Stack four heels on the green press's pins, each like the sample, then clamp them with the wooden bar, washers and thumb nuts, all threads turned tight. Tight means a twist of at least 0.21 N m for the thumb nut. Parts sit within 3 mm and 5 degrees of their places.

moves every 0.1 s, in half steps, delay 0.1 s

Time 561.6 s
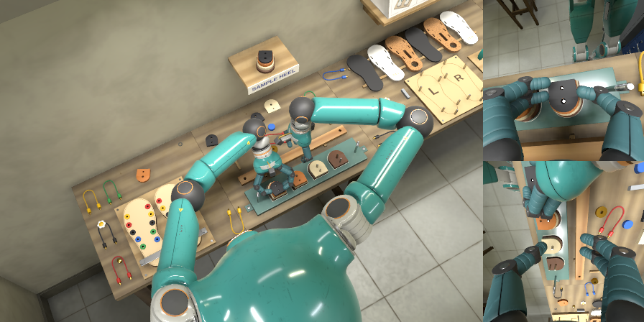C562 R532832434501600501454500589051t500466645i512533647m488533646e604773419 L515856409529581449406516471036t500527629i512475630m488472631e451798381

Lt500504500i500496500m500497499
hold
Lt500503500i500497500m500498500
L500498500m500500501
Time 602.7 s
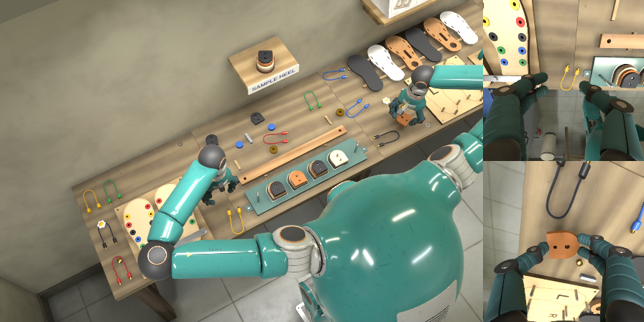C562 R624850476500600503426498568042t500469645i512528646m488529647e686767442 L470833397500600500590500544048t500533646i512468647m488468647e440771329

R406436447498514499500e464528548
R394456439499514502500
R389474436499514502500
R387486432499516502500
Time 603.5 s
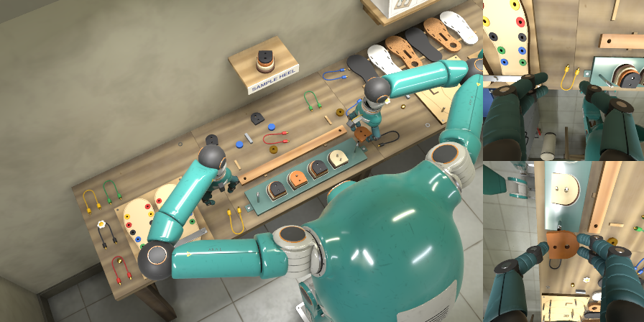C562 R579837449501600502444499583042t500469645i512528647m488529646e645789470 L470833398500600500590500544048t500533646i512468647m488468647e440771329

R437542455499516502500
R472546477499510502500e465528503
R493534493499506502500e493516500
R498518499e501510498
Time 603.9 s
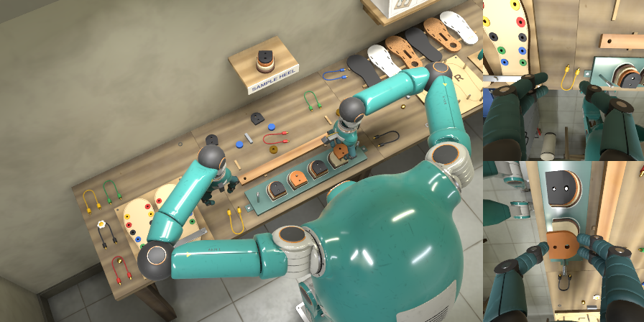C562 R567846441501600502453499588042t500469645i512528647m488529646e633795472 L470834397500600500590500544048t500533646i512468647m488468647e440771329

R500508500
hold
hold
hold
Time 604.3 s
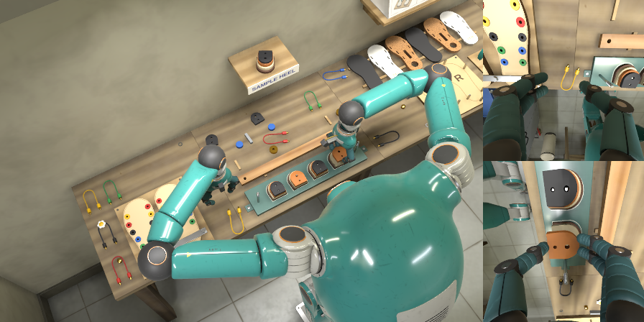C562 R567847441500600502454499589042t500469645i512528647m488529646e634796472 L470833397500600500590500544048t500533646i512468647m488468647e440771329

hold
R500506504501498498500
R498514506501496498500
R500514504501496498500
R500512500
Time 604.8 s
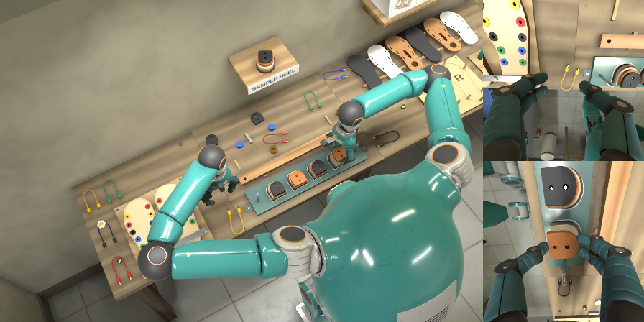C562 R567849441501600502452499588042t500469645i512528647m488529646e634797471 L470833397500600500590500544048t500533646i512468647m488468647e440771329

R500508500
R500506500
R500506500
R500508500
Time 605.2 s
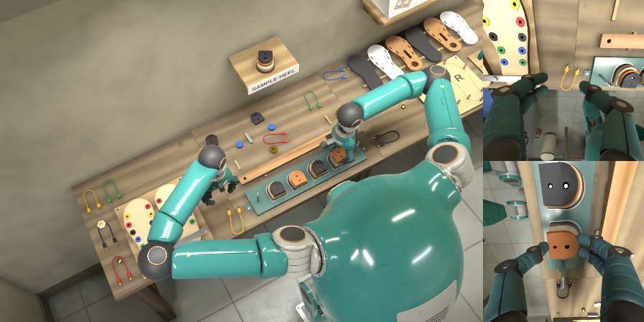C562 R567851442501600502451499587042t500469645i512528647m488529646e634798471 L470833397500600500590500544048t500533646i512468647m488468647e440771329

R500512500
R500514500
R500512500
R500510500t500508498i500494498m500494499
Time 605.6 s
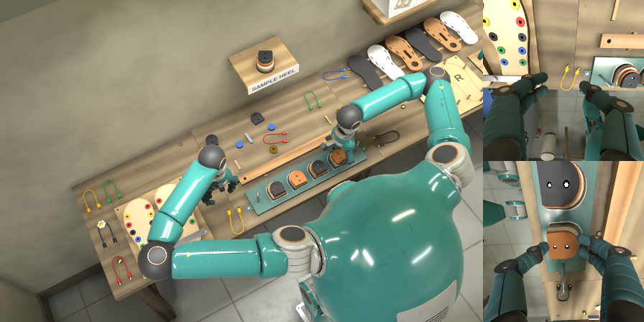C562 R567853442501600502451499587042t500469645i512528647m488529646e634800471 L470833397500600500590500544048t500533646i512468647m488468647e440771329

R500508500t500503500i500498500m500498500
R500506500t500499500i500501500m500501500
Rt500498500i500502500m500502500
Rt500497500i500503500m500503500
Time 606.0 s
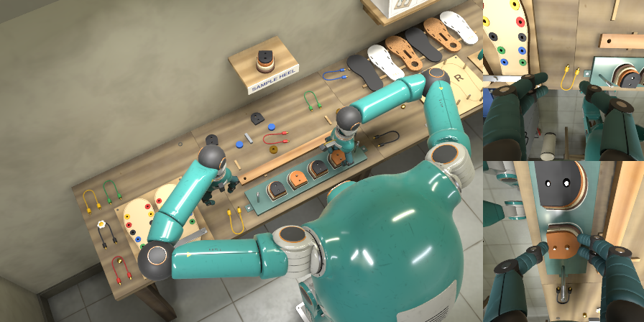C562 R567855442501600502451499587045t500467645i512529647m488530647e634800471 L470833397500600500590500544048t500533646i512468647m488468647e440771329

Ri500503500m500503500
Rt500498500
R500498500t500499500i500503500 L500498500t500504500i500496500m500496500
R500488500i500502500 L498490506500498500500
R503474502 L494486517500492500500
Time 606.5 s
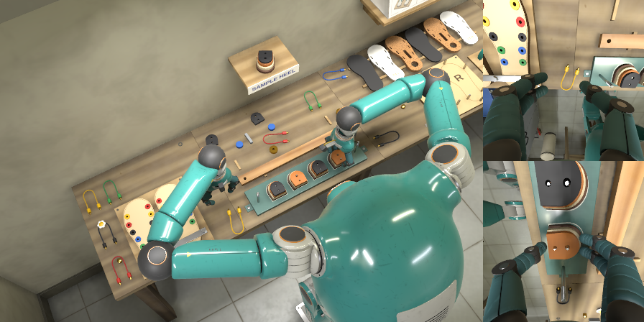C562 R567854441501600502451499587051t500465645i512533647m488533647e634800471 L470832398500600500590500544053t500536646i512466647m488466647e440771329

R516446512 L485500550500472500500e495512544
R535424527 L479520581500454500500e493534574
R565432551 L475532603500446500500e497546593
R591452570498500499500 L475540610498444499500e505548600
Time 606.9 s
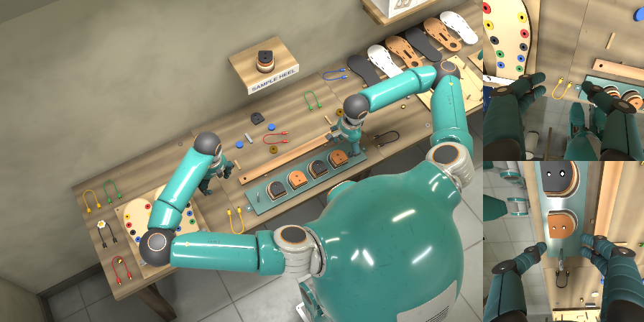C562 R575841447501600502452499587051t500465645i512533647m488533647e645790470 L465836414501600499573500569055t500537646i512465647m488464647e439777344

R602458578 L477534614499444502500
R601460576499500497500 L480532616501446503500
R587462568 L479530617501446503500
R570468554 L481528619500444500500
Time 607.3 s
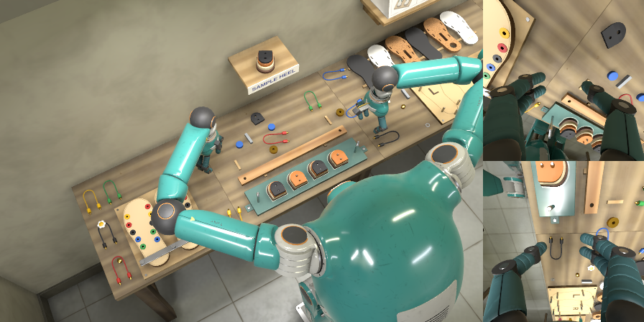C562 R596831463501600501452500588051t500465645i512533647m488533647e669777459 L461843439501600498539502592055t500537646i512465647m488464647e444786367

R547490535 L484526618500442500500
R524510518 L488526611501444503500
L492534587501452503500
R502504501 L494538561501460503500
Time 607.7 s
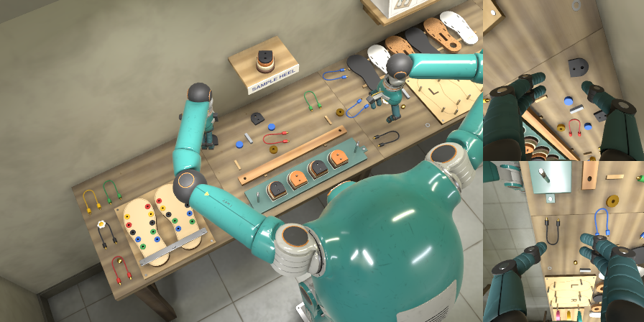C562 R603831468502600501452500588051t500465645i512533647m488533647e675774455 L458850462501600497499503600055t500537646i512465647m488464647e457790388

L494530532502474501500
L498518511502488501500
R498500499498500499500 L499510502
hold
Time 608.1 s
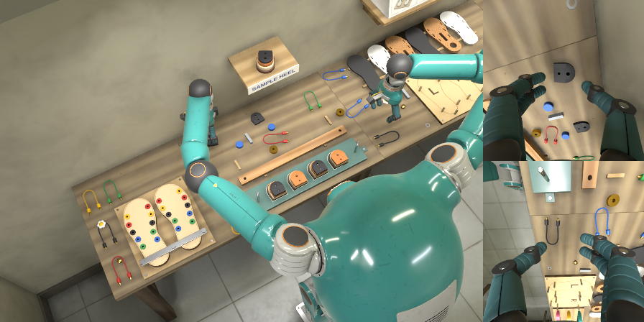C562 R603831468502600501452500588051t500465645i512533647m488533647e675774455 L458854466501600497486503599055t500537646i512465647m488464647e461792393

R499500502500500500500
hold
hold
L498510499
L498522499502498501500
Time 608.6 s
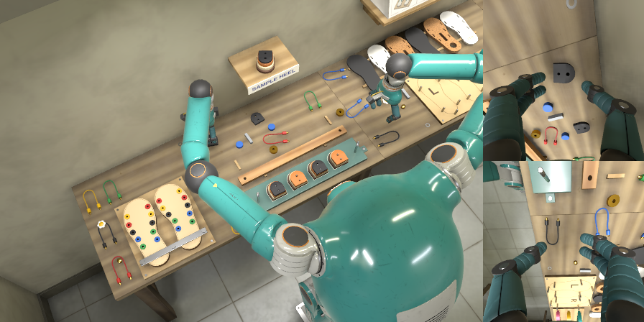C562 R603831468502600501452500588051t500465645i512533647m488533647e675774455 L458855466501600497487503599055t500537646i512465647m488464647e461792393

L500532500
L499534502500498500500
L500534500
L500530500
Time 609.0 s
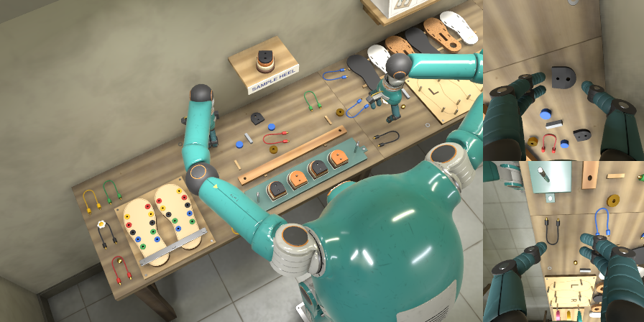C562 R603831468502600501452500588051t500465645i512533647m488533647e675774455 L457862466500600498485503599055t500537646i512465647m488464647e461796393

L500520500
L500512500t500496500i500504500m500504500
L500506500t500495500i500505500m500505500
L500506500t500495500i500505500m500505500
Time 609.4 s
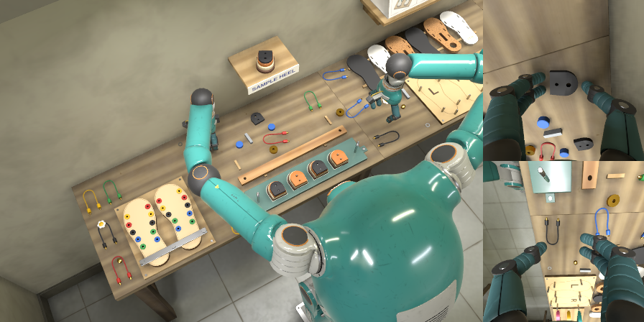C562 R603831468502600501452500588051t500465645i512533647m488533647e675774455 L458865466500600498485502599053t500536646i512466647m488466647e462797393

R500502500 Lt500495500i500505500m500505500
Lt500495500i500505500m500506500
Lt500495500i500505500
Lt500494500i500505500m500506500
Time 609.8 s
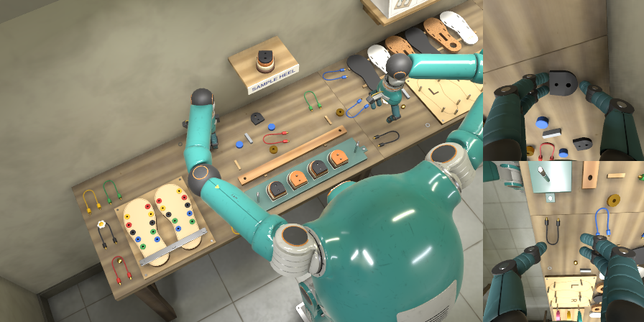C562 R603831468502600501452500588051t500465645i512533647m488533647e675774455 L458865466500600499485501599044t500533646i512472647m488472647e462797393

L499504497t500499500i500505500m500506500
L499498497t500497499i500501499m500502499
L503486495t500493498i500503499m500503499
L524464485500496500500t500489497i500505498m500505498
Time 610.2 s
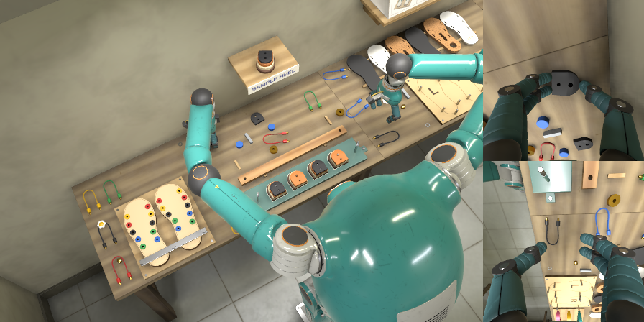C562 R603831468502600501452500588051t500465645i512533647m488533647e675774455 L458864465500600498485502599041t500532646i512474646m488474647e461797392

L552450471500492500500
L581458452500490500500i500507498m500507498
L604474438500488500500m500507498
L613484432498486499500
